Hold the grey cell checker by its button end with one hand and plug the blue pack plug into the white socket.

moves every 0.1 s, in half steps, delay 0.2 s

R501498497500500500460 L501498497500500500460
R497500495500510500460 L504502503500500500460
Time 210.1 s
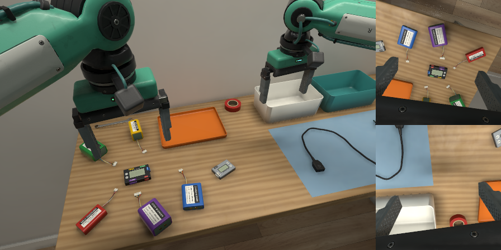C542 R558604387500600499404500471110e641559345 L473580326500600500404500472110e415538252

R488504491503526501460 L507508510500500500460
R481510485504544500500 L511516517500498500460
R475514484505560502500 L514522522
R473514483505568502468 L515526524500498500500
R474512482504570500500 L515528524500498500500
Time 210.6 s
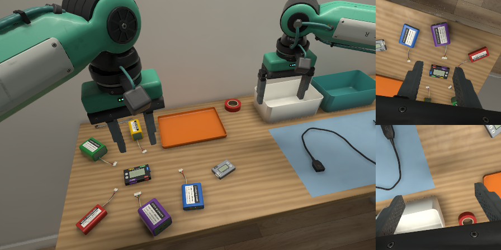C542 R555606385501600502400501495089e640559345 L474582329500600500404500471042e416539255

R477512483506570499500 L515528524500496500500
R479512486506570499500 L515528524
R479512486505570497500e468492504 L514528522503498501500
R478512485504570495500 L516528521503498501500
R481512485504570495500 L513530520500496500500
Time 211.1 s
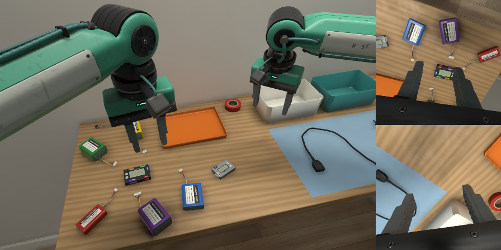C542 R548610381504600506418500558067e635559346 L478590336500600500405500469042e419541262

R481514485503572496500 L514530522500496500500e514508526
R482514487503570496500 L514530522e515504524
R483512486502570495500 L513532520500498500500e513512525
R483512486502570495500 L512532518500496500500
R483514489502570495500 L512532518
